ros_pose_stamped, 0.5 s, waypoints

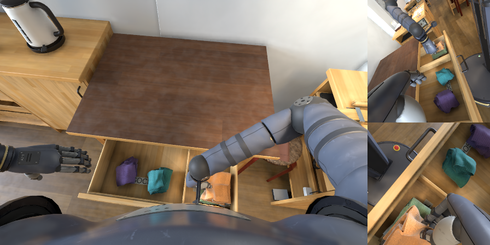R 225 -88 748, -9 -62 -78, 10 77 -62, 3, tips 14 32 126, 21 51 126, 2 50 126, -13 47 122, -28 49 109. L 230 350 963, 0 0 -100, -18 98 0, 96, tips 15 22 118, 21 -115 119, 4 -115 120, -12 -116 116, -28 -113 96. Base. Head 0 62. Camera 114 0 1497, 47 0 -88, 0 -100 0
right_pose: {position: {x: 0.2250, y: -0.0879, z: 0.7485}, orientation: {x: -0.062, y: -0.942, z: 0.330, w: 0.024}}
right_gripper: {position: 0.0031}
right_thumb: {thumb_x: 0.0139, thumb_y: 0.0323, thumb_z: 0.1255}
right_index: {index_x: 0.0211, index_y: 0.0511, index_z: 0.1259}
right_middle: {middle_x: 0.0016, middle_y: 0.0496, middle_z: 0.1258}
right_ring: {ring_x: -0.0128, ring_y: 0.0468, ring_z: 0.1220}
right_little: {little_x: -0.0275, little_y: 0.0487, little_z: 0.1095}
left_pose: {position: {x: 0.2298, y: 0.3500, z: 0.9626}, orientation: {x: 0.091, y: -0.996, z: 0.001, w: 0.000}}
left_gripper: {position: 0.0960}
left_thumb: {thumb_x: 0.0154, thumb_y: 0.0215, thumb_z: 0.1177}
left_index: {index_x: 0.0211, index_y: -0.1147, index_z: 0.1189}
left_middle: {middle_x: 0.0038, middle_y: -0.1152, middle_z: 0.1198}
left_ring: {ring_x: -0.0125, ring_y: -0.1159, ring_z: 0.1163}
left_little: {little_x: -0.0281, little_y: -0.1128, little_z: 0.0960}
base: {forward: 0.0000, left: 0.0000, turn_left: 0.000}
head: {pan: 0.000, tilt: 1.082}

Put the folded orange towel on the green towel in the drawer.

right_pose: {position: {x: 0.2263, y: -0.0767, z: 0.7304}, orientation: {x: -0.063, y: -0.956, z: 0.287, w: 0.019}}
right_gripper: {position: 0.0000}
right_thumb: {thumb_x: 0.0192, thumb_y: 0.0732, thumb_z: 0.1064}
right_index: {index_x: 0.0187, index_y: 0.0309, index_z: 0.1166}
right_middle: {middle_x: 0.0045, middle_y: 0.0399, middle_z: 0.1204}
right_ring: {ring_x: -0.0128, ring_y: 0.0465, ring_z: 0.1219}
left_thumb: {thumb_x: 0.0154, thumb_y: 0.0217, thumb_z: 0.1176}
left_index: {index_x: 0.0211, index_y: -0.1142, index_z: 0.1192}
left_middle: {middle_x: 0.0039, middle_y: -0.1157, middle_z: 0.1196}
left_ring: {ring_x: -0.0126, ring_y: -0.1158, ring_z: 0.1160}
left_little: {little_x: -0.0282, little_y: -0.1124, little_z: 0.0963}
